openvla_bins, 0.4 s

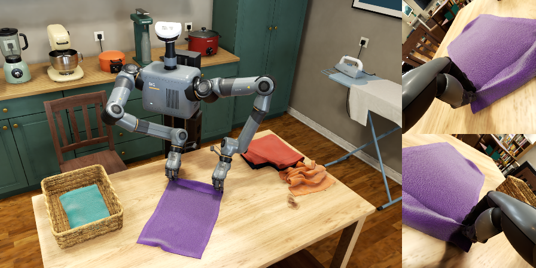R -135 226 1733, -3 85 52, -31 49 -82, 0, tips 16 35 124, 24 51 125, 6 53 125, -13 47 121. L 80 266 1686, -3 86 52, 38 -47 80, 0, tips 16 -35 124, 24 -49 125, 6 -52 126, -13 -47 121. Base. Camera 1915, 3 -85 -53

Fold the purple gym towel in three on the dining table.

128 127 127 128 128 128 0 127 119 135 129 136 132 128 135 131 127 134 129 128 127 127 128 128 128 0 126 137 134 129 119 132 128 121 131 128 123 129 128 128 128
